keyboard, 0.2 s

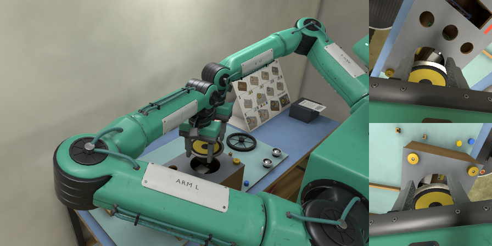R 95 512 778, -1 100 -3, 91 0 -41, 58. L 45 512 665, 1 100 4, -92 0 39, 56. Base. Camera 716, 0 51 86, 100 0 0

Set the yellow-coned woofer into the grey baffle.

R> a1 f6 s6 q1 x2 L> f7 s5 x1
